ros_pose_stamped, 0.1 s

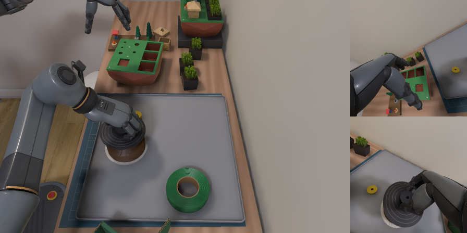R 555 -79 105, 6 16 -99, 91 -42 -1, 36, tips 18 18 123, 26 71 124, 6 72 124, -14 65 121. L 571 197 251, 0 0 -100, -100 0 0, 96, tips 17 13 122, 29 -106 123, 6 -107 125, -18 -107 121. Camera 565 -545 670, 19 62 -76, 96 -28 2
right_pose: {position: {x: 0.5550, y: -0.0786, z: 0.1055}, orientation: {x: -0.839, y: -0.537, z: -0.069, w: 0.048}}
right_gripper: {position: 0.0362}
right_thumb: {thumb_x: 0.0179, thumb_y: 0.0184, thumb_z: 0.1234}
right_index: {index_x: 0.0257, index_y: 0.0706, index_z: 0.1243}
right_middle: {middle_x: 0.0056, middle_y: 0.0717, middle_z: 0.1243}
right_ring: {ring_x: -0.0142, ring_y: 0.0647, ring_z: 0.1208}
left_pose: {position: {x: 0.5713, y: 0.1973, z: 0.2506}, orientation: {x: 0.707, y: -0.707, z: 0.000, w: 0.001}}
left_gripper: {position: 0.0960}
left_thumb: {thumb_x: 0.0170, thumb_y: 0.0127, thumb_z: 0.1220}
left_index: {index_x: 0.0291, index_y: -0.1060, index_z: 0.1235}
left_middle: {middle_x: 0.0056, middle_y: -0.1069, middle_z: 0.1246}
left_ring: {ring_x: -0.0180, ring_y: -0.1070, ring_z: 0.1210}

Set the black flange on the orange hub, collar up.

right_pose: {position: {x: 0.5554, y: -0.0795, z: 0.1003}, orientation: {x: -0.839, y: -0.537, z: -0.073, w: 0.047}}
right_gripper: {position: 0.0212}
right_thumb: {thumb_x: 0.0203, thumb_y: 0.0375, thumb_z: 0.1193}
right_index: {index_x: 0.0247, index_y: 0.0581, index_z: 0.1213}
right_middle: {middle_x: 0.0056, middle_y: 0.0645, middle_z: 0.1223}
right_ring: {ring_x: -0.0144, ring_y: 0.0646, ring_z: 0.1208}
left_pose: {position: {x: 0.5712, y: 0.1972, z: 0.2506}, orientation: {x: 0.707, y: -0.707, z: 0.000, w: 0.000}}
